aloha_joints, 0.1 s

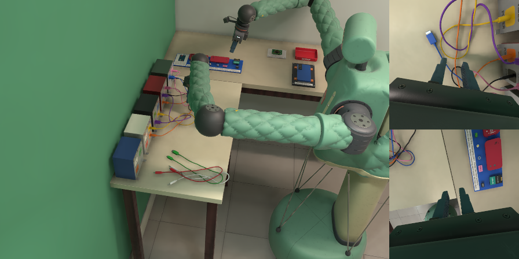R joints 128 81 -116 131 -90 85 -129, 590 -422 201, 26 0 -96, -2 -100 0, 23. L joints 98 14 -101 97 -93 92 -37, 748 -100 81, 13 23 -97, 88 -48 1, 32. Torso joints 548. Base. Camera 492 1458 1366, 11 -72 -68, -99 -16 1
[1.714, 0.247, -1.759, 1.684, -1.622, 1.606, -0.641, 0.29, 2.239, 1.408, -2.032, 2.287, -1.575, 1.481, -2.253, 0.21, 0.548, 0.000, 0.000, 0.000]

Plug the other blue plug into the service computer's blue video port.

[1.702, 0.317, -1.766, 1.766, -1.579, 1.636, -0.375, 0.29, 2.237, 1.409, -2.034, 2.287, -1.578, 1.478, -2.253, 0.21, 0.550, 0.000, 0.000, 0.000]
